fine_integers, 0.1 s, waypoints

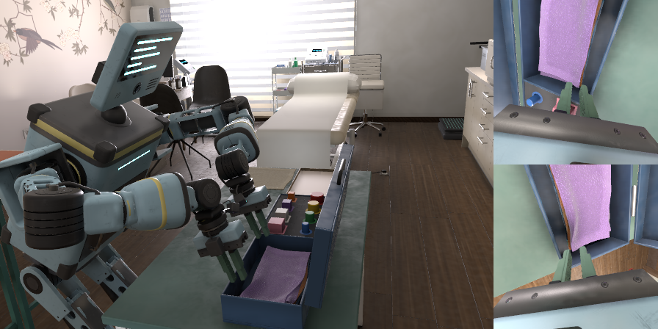R 539 -221 102, 34 -1 -94, 94 -1 34, 17. L 542 -8 102, 34 0 -94, -94 1 -34, 16. Base. Camera 840 -1014 654, -29 90 -32, 95 29 -7
53914,-22092,10234,20380,20192,3566,1705,54159,-774,10159,-20189,20414,-3562,1554,0,0,0

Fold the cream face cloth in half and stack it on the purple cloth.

52522,-21923,11961,20595,20460,3188,2205,52710,-524,11886,-20383,20663,-3139,2254,2,25,3
